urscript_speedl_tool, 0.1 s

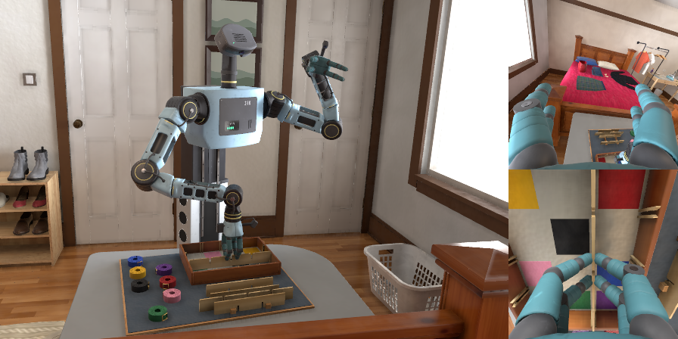R -55 676 1455, 0 100 0, 32 0 -95, 0, tips 19 -7 130, 19 7 131, -19 7 131, -19 -7 131. L 262 29 1648, 12 13 -98, -97 -21 -15, 112, tips 19 66 131, 19 -66 131, -19 -66 131, -19 66 131. Base. Camera 739, 1 24 97, 100 -4 0

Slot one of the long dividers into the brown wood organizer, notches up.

speedl(in_tool([0.005, -0.001, 0.022, 0.00, 0.00, 0.00]), a=5) # right
rq_move(255) # right
set_thumb([0.000, 0.000, 0.000]) # right
set_index([0.000, 0.000, 0.000]) # right
set_middle([0.000, 0.000, 0.000]) # right
set_ring([0.000, 0.000, 0.000]) # right
speedl(in_tool([0.000, 0.000, 0.000, 0.00, 0.00, 0.00]), a=5) # left
rq_move(0) # left
set_thumb([0.000, 0.000, 0.000]) # left
set_index([0.000, 0.000, 0.000]) # left
set_middle([0.000, 0.000, 0.000]) # left
set_ring([0.000, 0.000, 0.000]) # left
set_base([0.000, 0.000, 0.00])
